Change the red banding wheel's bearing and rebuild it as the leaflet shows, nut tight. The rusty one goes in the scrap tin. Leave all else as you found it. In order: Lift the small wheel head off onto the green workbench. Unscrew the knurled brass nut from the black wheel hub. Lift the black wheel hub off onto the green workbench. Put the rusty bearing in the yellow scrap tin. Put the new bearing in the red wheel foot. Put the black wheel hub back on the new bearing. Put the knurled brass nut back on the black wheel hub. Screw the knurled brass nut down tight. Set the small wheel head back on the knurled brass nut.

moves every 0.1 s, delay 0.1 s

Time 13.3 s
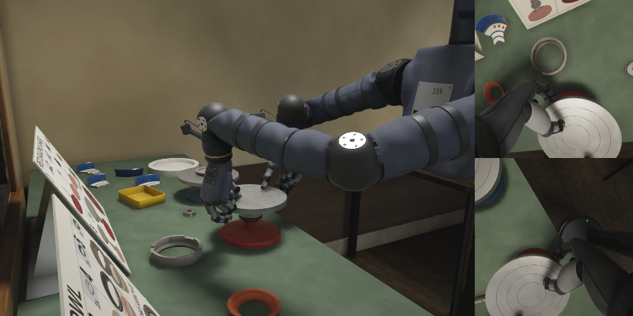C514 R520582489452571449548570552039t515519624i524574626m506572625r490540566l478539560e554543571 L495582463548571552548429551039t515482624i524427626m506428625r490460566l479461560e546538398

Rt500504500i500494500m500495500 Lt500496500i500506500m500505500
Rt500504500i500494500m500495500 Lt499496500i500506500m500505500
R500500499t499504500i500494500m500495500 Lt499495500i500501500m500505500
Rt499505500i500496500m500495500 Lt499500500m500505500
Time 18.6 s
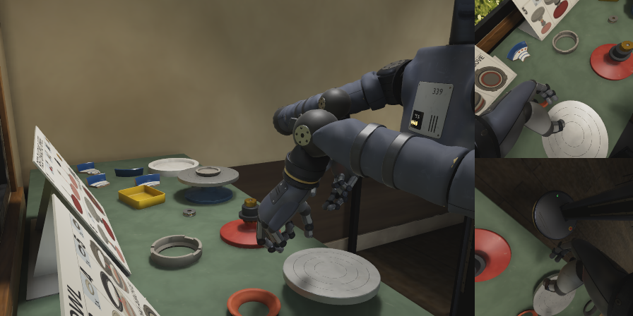C514 R547576462449573454572565523044t515517624i524576625m506576625r490541565l478539559e538543546 L524578413538589526592463491042t515482625i524425625m506424625r490459566l478461559e583534338

R482491541494523495500 L492496527501533517500
R481490540493524495500 L492496527500533517500
R479490539493524496500 L493496529500533517500
R477489538492524497500 L492496529500533517500
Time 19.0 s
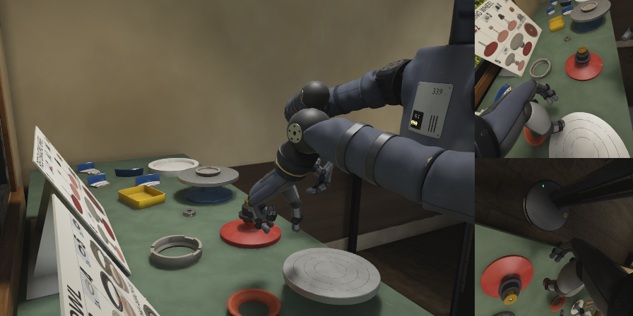C514 R538572481441573467580560490044t515517624i524576625m506576625r490541565l478539559e550540568 L520576424524596511583485446042t515482625i524425625m506424625r490460566l478461559e578535342

R475489537492524497500 L492496530500533516500
R474488535491524498500 L492496531500533516500
R472488534490524499500 L492495532499534516500
R470488532490524499500 L491494534499534516500
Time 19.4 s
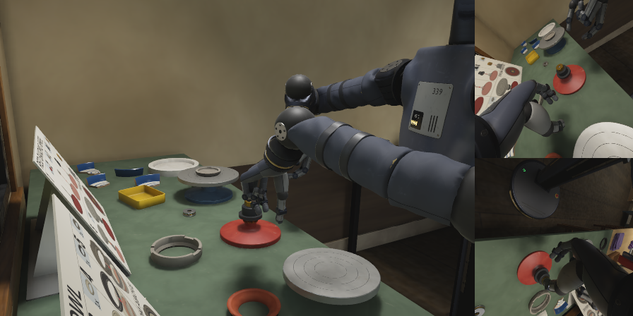C514 R527567497434573480572553455044t515517624i524576625m506576625r490541565l478539559e564534585 L515575437503600503548501413042t515482625i524425625m506424625r490460566l478461559e571538349

R467488531489525499500 L491494537499534515500
R465489529488524499500 L490493540499534513500e472497533
R464489527488523500500 L490492543498535510500
R462490525487523500500 L490492545498536505500
